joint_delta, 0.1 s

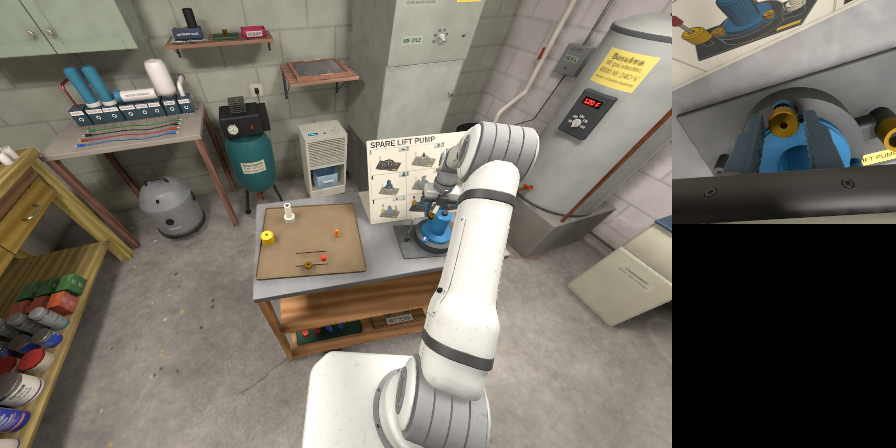R joints 15 48 81 -1 52 170, 667 -170 82, -3 0 -100, -8 -100 1, 34. Torso joints 500. Base. Camera 3 154 730, 67 4 -74, 6 -100 0

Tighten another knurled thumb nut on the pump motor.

R500500500500500499500 B500500500
